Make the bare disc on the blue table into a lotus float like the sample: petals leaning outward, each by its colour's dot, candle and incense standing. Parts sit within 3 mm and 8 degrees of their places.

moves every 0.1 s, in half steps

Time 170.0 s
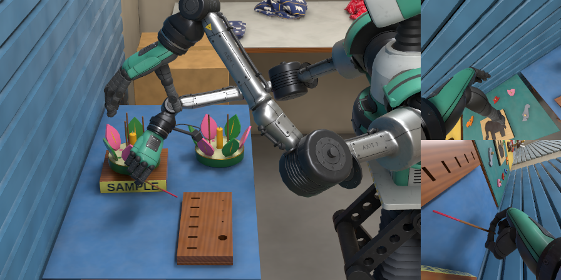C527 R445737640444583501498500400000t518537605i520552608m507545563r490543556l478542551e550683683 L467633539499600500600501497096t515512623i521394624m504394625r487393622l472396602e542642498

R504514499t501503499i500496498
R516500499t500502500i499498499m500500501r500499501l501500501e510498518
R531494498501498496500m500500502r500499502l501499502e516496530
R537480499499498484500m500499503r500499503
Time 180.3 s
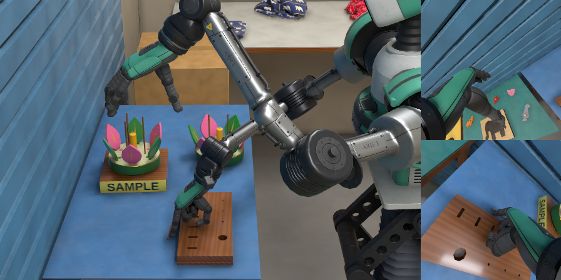C527 R488754611527596497404527509025t518541605i522616620m507545564r490542558l479541553e554693676 L467633539499600500600501497096t515512623i521394624m504394625r487393622l472396602e542642498

Ri500504498
Ri501502499
R498500500i501501499
R492500500502502500500i501499500
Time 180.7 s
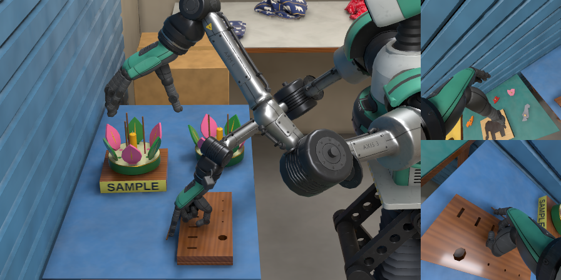C527 R488754611527596497404527509026t518541605i522618619m507545564r490542558l479541553e554693676 L467633539499600500600501497096t515512623i521394624m504394625r487393622l472396602e542642498

R486500499i500499500
R482500500i500498501
R480500500i500497502
R480500500i500497502
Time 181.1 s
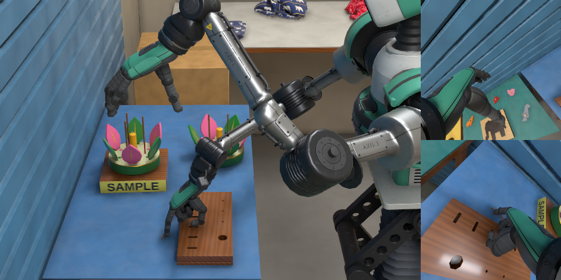C527 R484754611527596497404527510024t518541605i522616619m507545564r490542558l479541553e553693674 L467633539499600500600501497096t515512623i521394624m504394625r487393622l472396602e542642498

R482500500
R482500500
R482500500i500503499
R484500501i501505497
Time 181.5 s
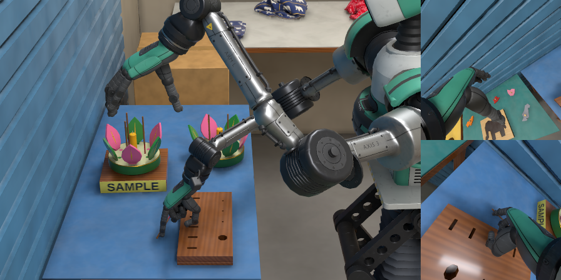C527 R480754611527596497404527510024t518541605i522614621m507545564r490542558l479541553e551692671 L467633539499600500600501497096t515512623i521394624m504394625r487393622l472396602e542642498

R487500502i501507496
R490500500i501507496
R492500500i500505497
Ri500505497
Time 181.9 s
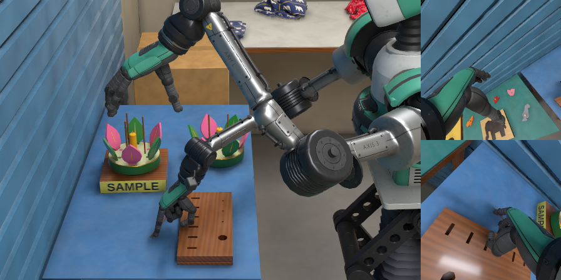C527 R478754611527596497404527510026t518541605i523619618m507545564r490542558l479541553e550691670 L467633539499600500600501497096t515512623i521394624m504394625r487393622l472396602e542642498

Ri500505497
R498500500i500505497
Ri500501499
R500498500i499496502
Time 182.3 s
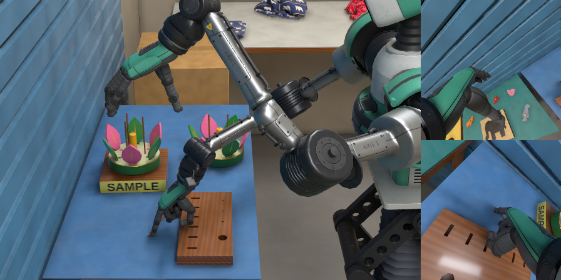C527 R477754611527596497404527510028t518541605i523622616m507545564r490542558l479541553e550691670 L467633539499600500600501497096t515512623i521394624m504394625r487393622l472396602e542642498

Ri499495503
Ri500497502
hold
hold
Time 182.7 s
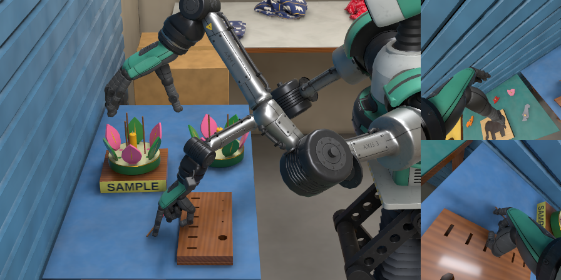C527 R478754611527596497404527510026t518541605i522618619m507545564r490542558l479541553e550691670 L467633539499600500600501497096t515512623i521394624m504394625r487393622l472396602e542642498

hold
R500496500t500498501i498496502m500499503r500499502l500499502
R502484500t500489502i493482507m499499510r500498508l500498507e494492509
R502470502502502502500i493477506
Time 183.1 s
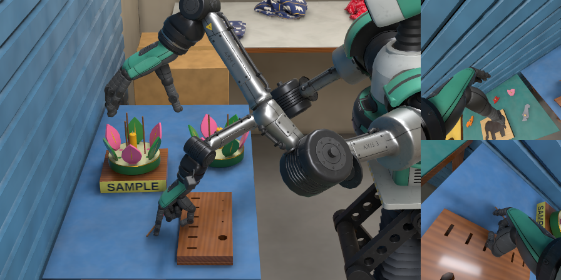C527 R478753611526596497404527510025t517538606i520613621m507544568r490541561l479540555e549690671 L467633539499600500600501497096t515512623i521394624m504394625r487393622l472396602e542642498

R487474514502508509500
R470484525503514515500t500497500i499490501
R456496534504518519500i499492495
R452500535504522521500i500488487
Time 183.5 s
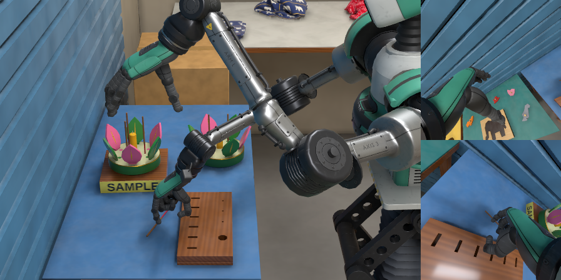C527 R472749616517599498403517519023t517530607i515591625m506544574r490540566l478539560e549689672 L467633539499600500600501497096t515512623i521394624m504394625r487393622l472396602e542642498

R450504537504522521500t500498500i501488483
R454504534504520521500i502490487
R464502525505516517500i501489494
R476502516504512511500i501489499
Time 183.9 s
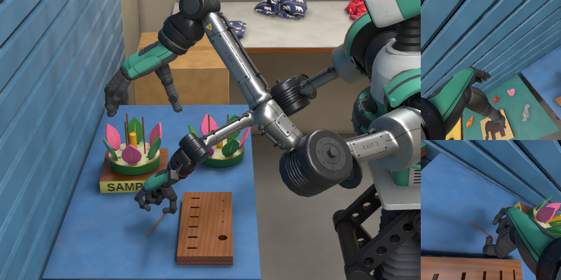C527 R462750623503600499406503533017t517528607i516575608m506544574r490540566l478539560e549690671 L467633539499600500600501497096t515512623i521394624m504394625r487393622l472396602e542642498

R488500510503506507500t499496500i501489500
R495500505501502504500t499498499i500499499
Rt501505497i501495497m501500497r500500498l501501498
R500500500t501502500i501497500m501500500r500500501l501500500
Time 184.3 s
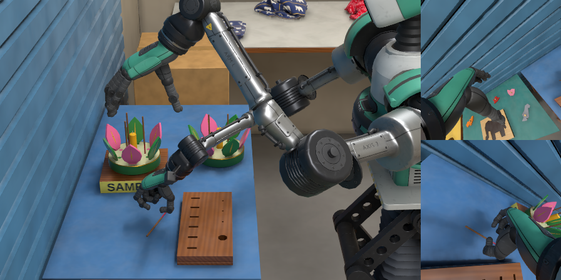C527 R460750625499600500407499536014t517527606i517568607m506544574r490540565l478539559e549690671 L467633539499600500600501497096t515512623i521394624m504394625r487393622l472396602e542642498

Rt501502501i500498501r500500501
Rt500503499i500496499m500499500r500501500l500500499
Rt500500501i500499500m499500501r500501500l500500501
Rt500502499i501496499m499500500l500500499
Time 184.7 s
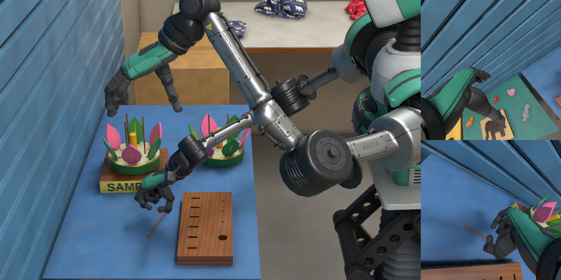C527 R460750624499600500407499536007t518531605i518563606m506543573r490541565l479539559e549690671 L467633539499600500600501497096t515512623i521394624m504394625r487393622l472396602e542642498

Rt500506498i501492498m500500498r500500498l500500498
Rt500499501i500501501m500500501r500499500l500500501
Rt500498501m500500501l500500501
Ri499505502
